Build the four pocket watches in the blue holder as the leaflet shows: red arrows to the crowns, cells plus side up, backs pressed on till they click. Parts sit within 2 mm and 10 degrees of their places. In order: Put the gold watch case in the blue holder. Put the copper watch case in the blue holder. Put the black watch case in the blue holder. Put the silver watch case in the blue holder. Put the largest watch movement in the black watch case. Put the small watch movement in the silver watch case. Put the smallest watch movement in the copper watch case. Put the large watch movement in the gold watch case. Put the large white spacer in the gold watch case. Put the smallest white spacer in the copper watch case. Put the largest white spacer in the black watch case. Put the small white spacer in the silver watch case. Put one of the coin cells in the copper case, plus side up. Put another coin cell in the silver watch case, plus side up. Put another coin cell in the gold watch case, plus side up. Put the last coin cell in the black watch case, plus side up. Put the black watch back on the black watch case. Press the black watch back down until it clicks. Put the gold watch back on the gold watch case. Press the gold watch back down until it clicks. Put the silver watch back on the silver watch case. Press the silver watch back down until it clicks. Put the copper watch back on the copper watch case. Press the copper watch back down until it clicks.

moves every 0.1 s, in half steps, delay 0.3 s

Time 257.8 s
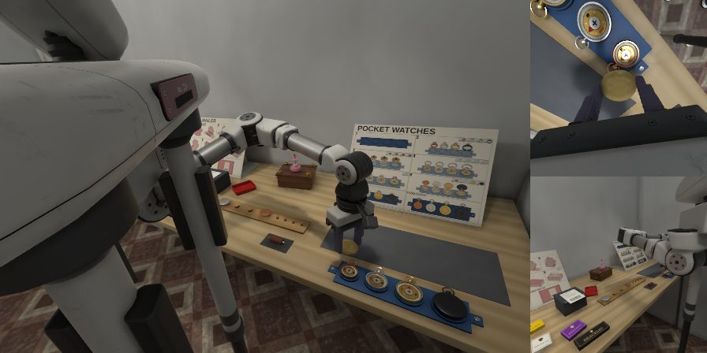C526 R542623370499600500408499461052e486556434

R569520429
R546528457
R523530483
R508520499
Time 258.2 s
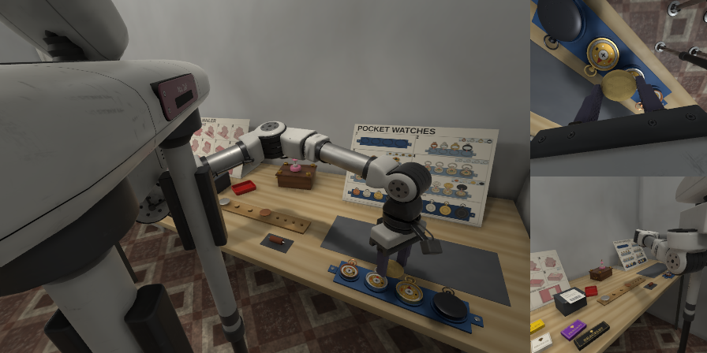C526 R560624351499600500408499461052e499560412

R503508501
hold
hold
hold
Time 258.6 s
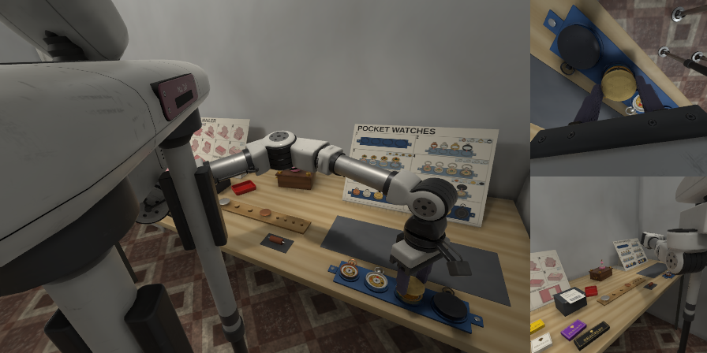C526 R565629346500600500408500461052e500563408

R501504502
R500510500
R500514500
R500514500
R500512500
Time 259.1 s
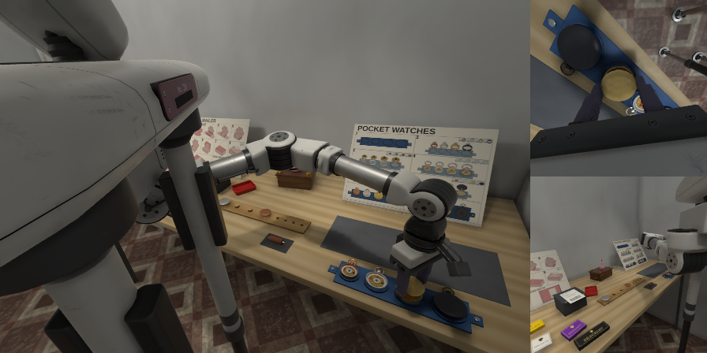C526 R565630347500600500408500461052e500563408

R500510500
R500508500
R500504500500500500510
R500502500500500500507
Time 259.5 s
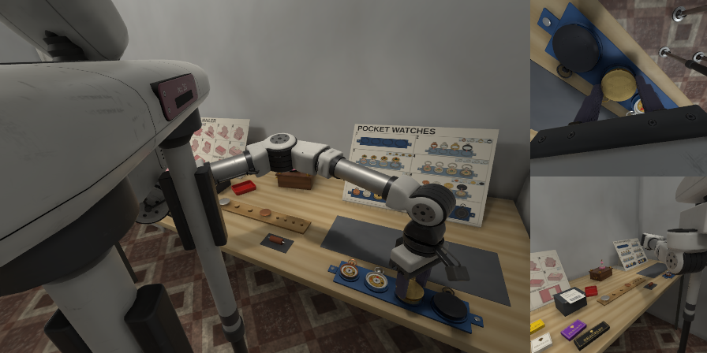C526 R565633347500600500408500461052e501565408

hold
hold
hold
hold
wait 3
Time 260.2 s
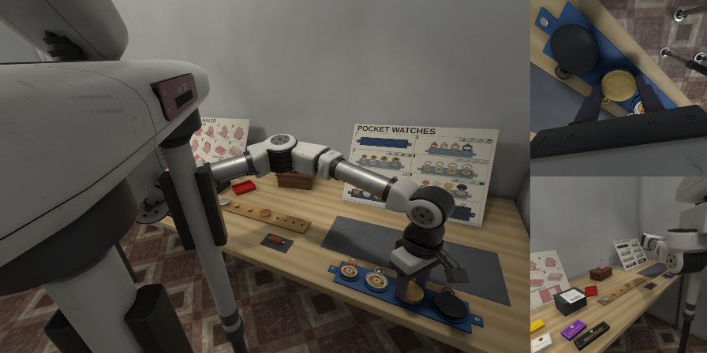C526 R565633347500600500408500461052e501565408

hold
R500498500
R501492502
R501484502500500500465
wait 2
